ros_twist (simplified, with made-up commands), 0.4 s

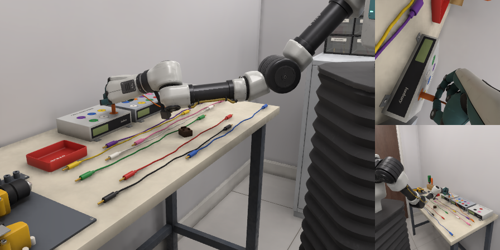R 705 -312 81, 39 -81 -44, 90 43 3, 0, tips 18 38 106, 20 54 108, 7 45 63, -10 43 56, -22 42 51. Base. Camera 599 807 390, -11 -94 -33, -99 12 -1

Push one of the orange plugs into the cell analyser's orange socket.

twist: {linear: {x: -0.001, y: 0.000, z: 0.001}, angular: {x: -0.01, y: -0.01, z: 0.01}}
gripper: {position: 0.000}
thumb: {thumb_x: 0.000, thumb_y: 0.000, thumb_z: 0.000}
index: {index_x: 0.000, index_y: 0.000, index_z: 0.000}
middle: {middle_x: 0.000, middle_y: 0.000, middle_z: 0.000}
ring: {ring_x: 0.000, ring_y: 0.000, ring_z: 0.000}
little: {little_x: 0.000, little_y: 0.000, little_z: 0.000}
cmd_vel: {linear: {x: 0.000, y: 0.000}, angular: {z: 0.000}}
